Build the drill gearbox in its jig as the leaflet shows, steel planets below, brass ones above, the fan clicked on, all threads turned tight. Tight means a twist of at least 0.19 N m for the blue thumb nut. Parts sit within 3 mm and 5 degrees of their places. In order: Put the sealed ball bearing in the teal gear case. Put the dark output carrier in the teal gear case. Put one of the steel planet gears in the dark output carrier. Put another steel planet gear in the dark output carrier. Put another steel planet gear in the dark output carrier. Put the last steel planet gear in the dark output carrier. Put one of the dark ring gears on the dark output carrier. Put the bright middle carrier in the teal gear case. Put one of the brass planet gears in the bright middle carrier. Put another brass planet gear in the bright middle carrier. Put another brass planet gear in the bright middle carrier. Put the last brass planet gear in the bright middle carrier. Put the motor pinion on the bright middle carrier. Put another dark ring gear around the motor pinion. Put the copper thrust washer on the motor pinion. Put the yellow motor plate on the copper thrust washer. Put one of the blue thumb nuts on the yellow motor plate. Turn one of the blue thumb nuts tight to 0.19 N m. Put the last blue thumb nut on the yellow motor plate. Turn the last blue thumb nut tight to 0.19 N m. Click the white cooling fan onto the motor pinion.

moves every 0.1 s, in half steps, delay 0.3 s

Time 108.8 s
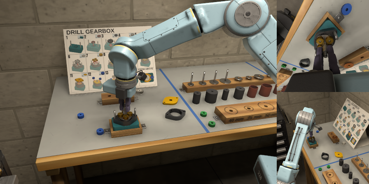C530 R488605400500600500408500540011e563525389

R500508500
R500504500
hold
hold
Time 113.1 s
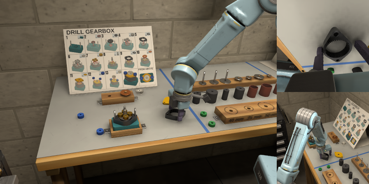C530 R538625414500600501472499596070e585511391

R500500500500500500490
R500500500500500500490
hold
hold
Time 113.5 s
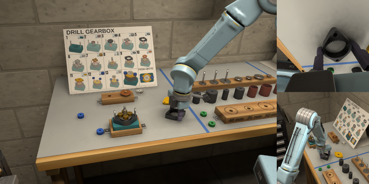C530 R538625414500600501472500596059e585511391

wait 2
R500488498
R496474498
R488450495
R475430490
R447420478500502500500
R420422466500504500500
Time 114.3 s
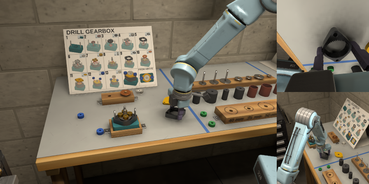C530 R538623413500600500472500596059e586510390

R399438459500504500500
R389454454500504500500
R385474452500504500500
R387486452500504502500
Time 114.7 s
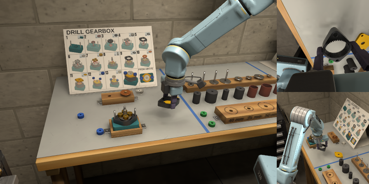C530 R527607409500600501474500596059e587507384

R399498457500504502500
R418504466500504500500
R447508478
R471510488
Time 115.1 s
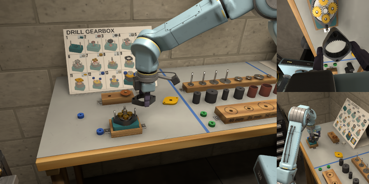C530 R502600399500600500477500597059e573513380

hold
R498502500
hold
hold
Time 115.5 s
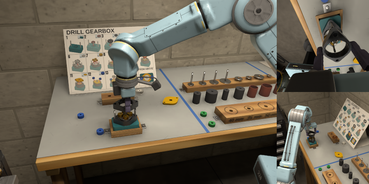C530 R490601393501600500478500598059e563521379

R500500500
R500504500
R500508500
R500510500
R500510500
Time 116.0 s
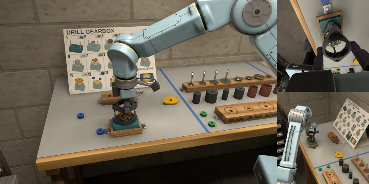C530 R489602393500600500478500598059e563521379

R500510500
R500508500
R500508502
R500510502
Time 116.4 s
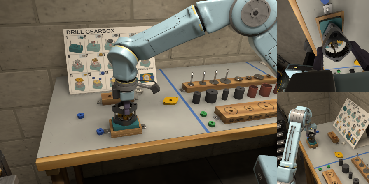C530 R489604393500600500478500598059e562521379

R500510500
R500510500
R500508500
R500508500
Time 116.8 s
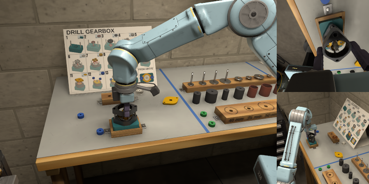C530 R489606393500600500478500598059e562522379

R500508500
R500510500
R500508500
R500508500
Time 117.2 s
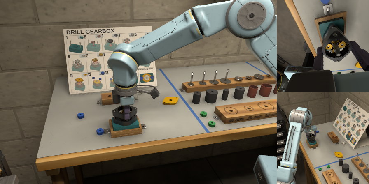C530 R489608393501600500478500598059e561523380

R500508500
R500508500
hold
hold
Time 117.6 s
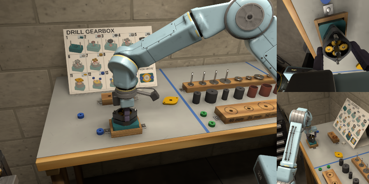C530 R489610393500600500478500598059e560524380

R500502500500502500510
R500502500500502500505
hold
hold
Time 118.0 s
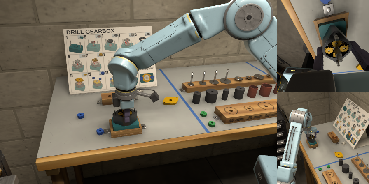C530 R489611393500600501478500598059e560524380

R500500500
R500500498
R500492498
R500480498
R500460506
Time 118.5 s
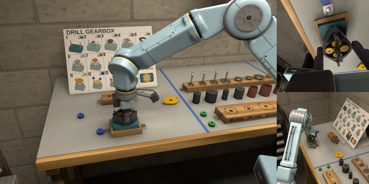C530 R489611393500600501479500598064e560524380

R499438520
R498434552500498502493
R496448590
R493472620
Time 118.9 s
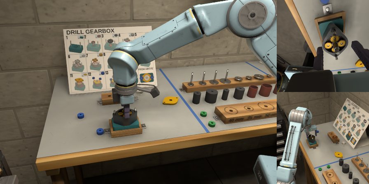C530 R489605394500600501479499598064e561522379

R493494632
R493518632
R493540628
R494558608
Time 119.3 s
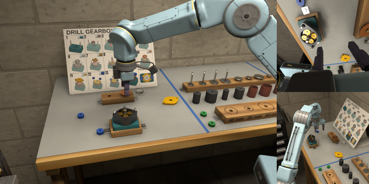C530 R488595415500600501478499598057e563524386

R496568580
R499560548
R499544520
R500526506
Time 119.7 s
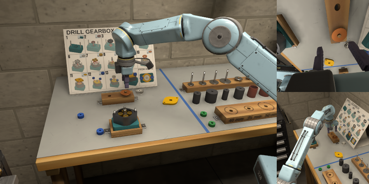C530 R487605440500600500478500598057e557540400

hold
R500502500
hold
hold
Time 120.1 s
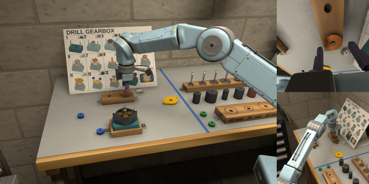C530 R487613445500600500478500598057e556547404

R500504500
R500508500
R500514500
R500516500
R500514500
R500510500
